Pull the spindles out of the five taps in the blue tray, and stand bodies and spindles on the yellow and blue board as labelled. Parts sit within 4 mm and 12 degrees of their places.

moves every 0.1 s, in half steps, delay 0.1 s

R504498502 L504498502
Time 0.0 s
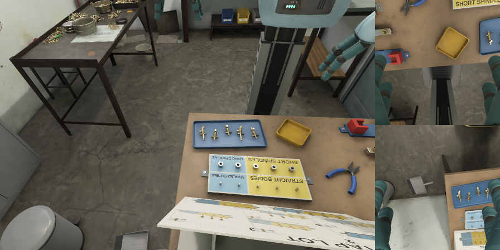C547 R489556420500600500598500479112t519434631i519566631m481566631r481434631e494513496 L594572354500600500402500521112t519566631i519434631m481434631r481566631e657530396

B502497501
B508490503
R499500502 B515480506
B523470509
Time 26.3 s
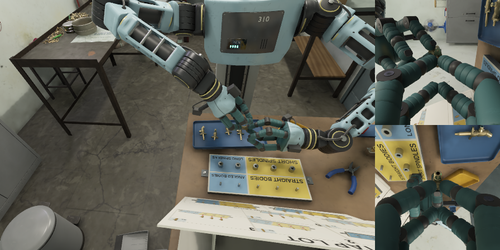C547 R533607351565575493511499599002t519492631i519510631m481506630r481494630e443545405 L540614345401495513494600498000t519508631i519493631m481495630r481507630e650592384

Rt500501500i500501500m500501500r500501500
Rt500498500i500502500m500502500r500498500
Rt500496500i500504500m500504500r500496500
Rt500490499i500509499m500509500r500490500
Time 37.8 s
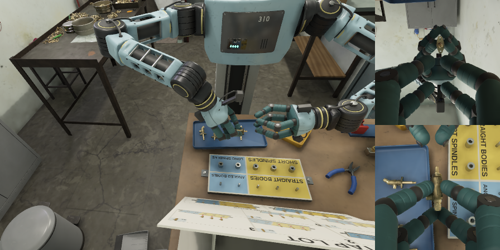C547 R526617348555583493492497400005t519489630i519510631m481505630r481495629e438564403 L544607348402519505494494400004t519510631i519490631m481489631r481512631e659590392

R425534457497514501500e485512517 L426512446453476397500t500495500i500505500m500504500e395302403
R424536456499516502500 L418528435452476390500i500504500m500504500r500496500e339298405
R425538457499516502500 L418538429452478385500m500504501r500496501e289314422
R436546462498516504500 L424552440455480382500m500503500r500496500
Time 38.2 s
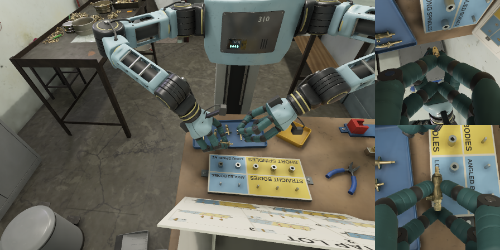C547 R514622341554583488484496401005t519489630i519510631m481505630r481495629e436566406 L532611341425565487494474404000t519506632i519493632m481493631r481508631e647564378

R452552471497516503500 L432560457460484382500t500495498i500507497m500505498r500496498
R471554482497514503500 L448560478468486397500i500508497
R488548492497510501500 L465552495478490419500r500496498
R498530499 L482536505486494449500t500495498i500508497m500505498r500495498
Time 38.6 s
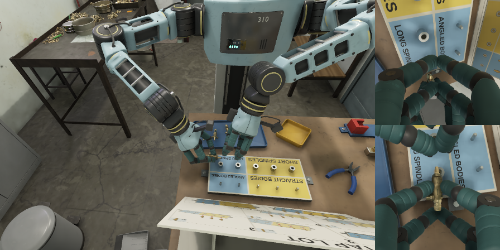C547 R507630336552583483477495403005t519489630i519510631m481505630r481495629e435569407 L523621333475591468482463409000t519506632i519494632m481494631r481507631e611545371

R502516501499504502500
Li500507497m500504498
Lt500496498r500496498
L500500504499500497500
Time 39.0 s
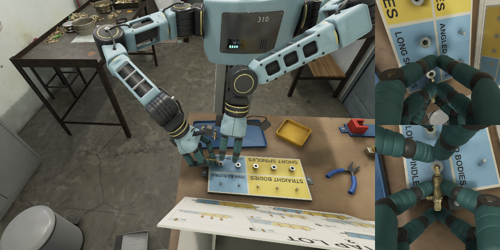C547 R506633336552584482475495403005t519489630i519510631m481505630r481495629e435570407 L522624333490593463477462410000t519506632i519494632m481494631r481507631e597545372

Li500506497
hold
R504498502 L501500503t500497498
R506500501 L501506503
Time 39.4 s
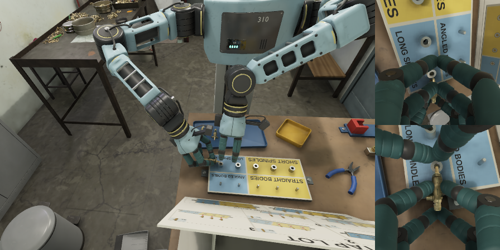C547 R506633336551584482474494403005t519489630i519510631m481505630r481495629e435570407 L522624334491593463477462410000t519506631i519494632m481494631r481507631e596545372

R509502500 L503514503502500501500
R509504500 L503520503i500505497
R509504500 L503522503
L501522503
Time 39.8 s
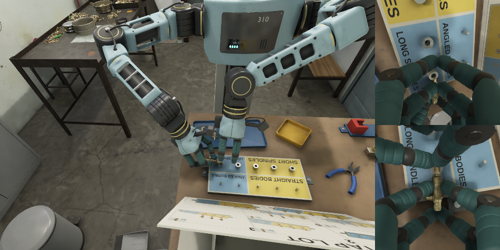C547 R507634336551584482475494403005t519489630i519510631m481505630r481495629e435570407 L522626334491593464477463410000t519506631i519494631m481494631r481507631e595546372

L501518503
R504500502 L503514503t500497499i500505498
L504510506
Ri500465475 L503508508t500498499m500503498r500497498
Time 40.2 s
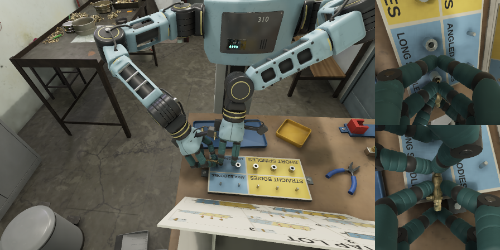C547 R508634336551584482474494403005t519489630i519510631m481505630r481495629e436570406 L522629334491593464477463410000t519506631i519494631m481494631r481507631e595547372

R502500501 L503508508
L503510508i500504498
R502502501 L502514505
L503520503
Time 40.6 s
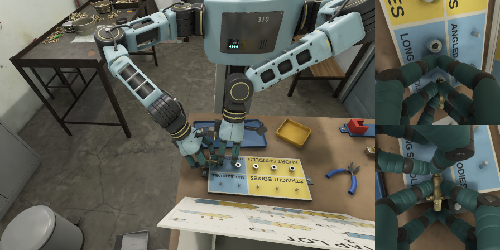C547 R508635335551584482475494403005t519489630i519510631m481505630r481495629e436571406 L522631335491593464477462410000t519506631i519494631m481495630r481508630e595548372

R502504501 L503524503m500503499r500495499
L503528503
R502506501 L502532501m500503499r500494499
L502532501r500493499
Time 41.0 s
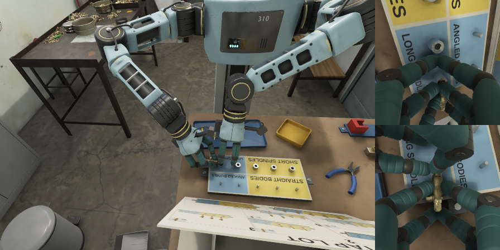C547 R508634336552584481474494404005t519489630i519510631m481505630r481495629e436571406 L522631335490592463478461410000t519506631i519493631m481496630r481510630e595548371

hold
hold
Lm500503499
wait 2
R497506503 Lr500492500
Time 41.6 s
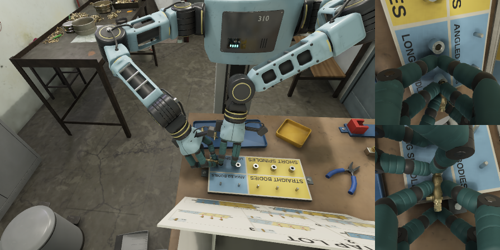C547 R508635336552583481474494404005t519490630i519510631m481505630r481495629e436571406 L522632335488592462479460411000t519506631i519493631m481497630r481510629e595548371

R491506505
R487506505
R482506505
R482506505
hold
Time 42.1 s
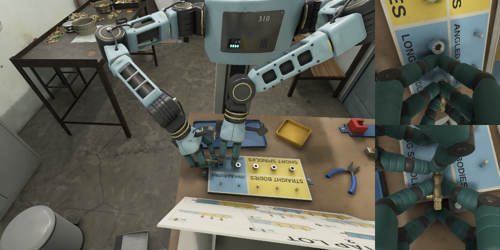C547 R507635336552583481474494404005t519490630i519510631m481505630r481495629e435571407 L522632335488592462479460411000t519506631i519493631m481497630r481510629e595549371

hold
hold
Li500503498
Lt500498499
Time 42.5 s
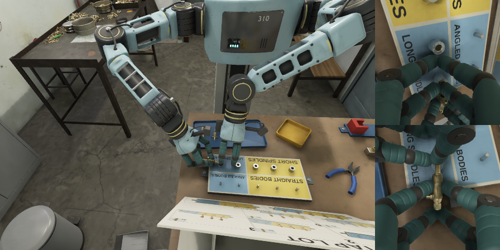C547 R505635337552584481474494404005t519489630i519510631m481505630r481495629e435571408 L522632335488592462479460411000t519506631i519493631m481497630r481510629e595549371

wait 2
R501504498
R505504498
R508504497
R511504496i501465474
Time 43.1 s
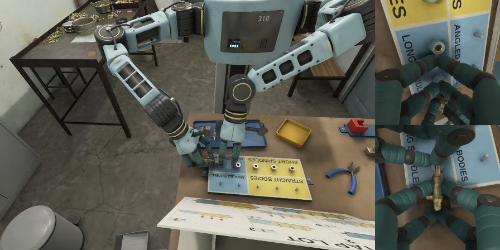C547 R506635336552584481474494404005t519489630i519510631m481505630r481495629e435571408 L522632335489592462479461411000t519506631i519493630m481497630r481510629e595549371

R511504496
L499524502
R505502498 L499518502
L499508502
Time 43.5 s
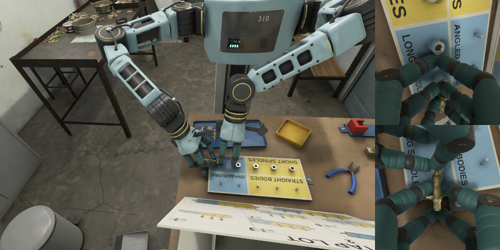C547 R507635336552584481474494404005t519489630i519510630m481505630r481495629e435571407 L522632335489592462479461411000t519506631i519493630m481497630r481510629e595549371

R502500501 L499500502
R500498500 L499492502t500499499m500502499
L501484503t500502500i500500499m500499500r500496500
R501496503 L501478503t500509500i500493500m500494500r500502500
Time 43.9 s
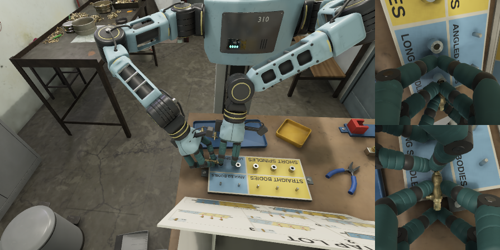C547 R507635336552584482474495403005t519489630i519510630m481505630r481495629e435571407 L522631335490593463478462410000t519506630i519493630m481496630r481509631e595548371

L505470503t500512501i500488501m500490501r500506501
R503494503 L510464502r500507500
R503490503 L516460499499500502500t500505501i500494501
R504482502 L519458498503498508500t500501500
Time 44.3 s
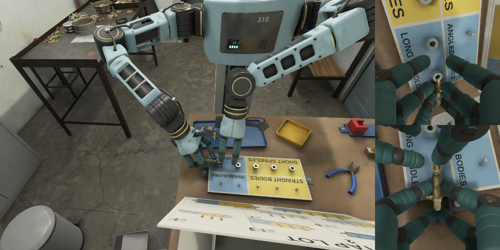C547 R507634336551584482475494403005t519489630i519510630m481505630r481495629e435571407 L522626335491593464477463410018t519518631i519483631m481487631r481513631e596546372

R503466503498500495500 L527454495509488533500t500499500i500501500r500501500e576482498
R506452507497500488500 L534450494515478562500e625494496
R518450519495500482500 L542450495526472587500t500498500e666516500
R532456535494498480500 L546450501537468601500i500501500
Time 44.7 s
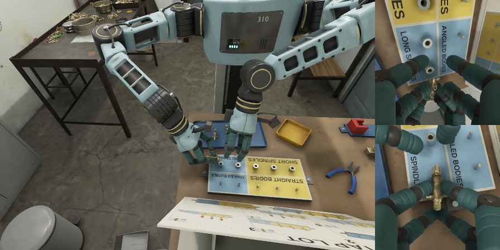C547 R507629336554582481474494404005t519489630i519510630m481505630r481495629e434570408 L526619334476591467490464407018t519517631i519483631m481485631r481515631e606543372

R543462546494498480500 L547458517548470606500
R547466551495500478500 L545468532556472608500i500501500
R550470554495500478500 L545474541564478605500t500499500i500501500
R549470556497500479500 L547478546572482602500
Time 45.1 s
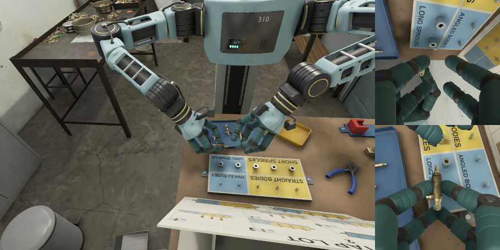C547 R513623343563575478474494404005t519489630i519510630m481505630r481495629e431570413 L531613337434572481519491402016t519516631i519484631m481485631r481515631e634552374

R551470557497498483500e492492518 L548480544578490598500
R550470554e492490512 L549484542581496592500
R547472551e498484504 L547486537576504584500
R540476543e500488500 L540486532567506573500
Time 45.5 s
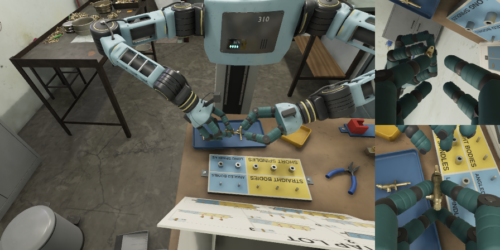C547 R521618351569569477473494404005t519489630i519510630m481505630r481495629e429569417 L537609345406535499517541410014t519515631i519485631m481485631r481515631e653577383

R528484531 L527490522546506552500
hold
hold
hold
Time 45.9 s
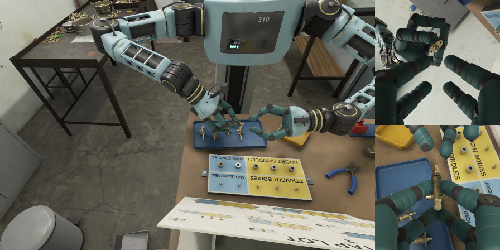C547 R525616355569568477474494404005t519489630i519510630m481505630r481495629e429568417 L541607348401509507500564423014t519515631i519485631m481485631r481515631e656592390

hold
hold
L492502507502500505500
L484506510502498510500
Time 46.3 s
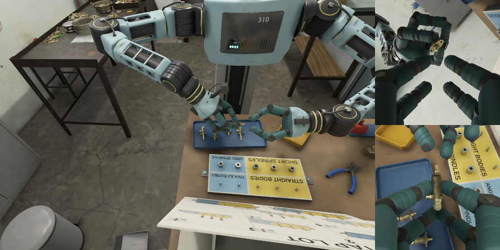C547 R526616355569568477474495404005t519489630i519510630m481505630r481495629e429568417 L541607348401507507499565424014t519515631i519485631m481485631r481515631e656594391

L477508511
Rt500521490i501465475 L475508511
Ri501465475 L479504508501500503500
Ri501465474 L481504507
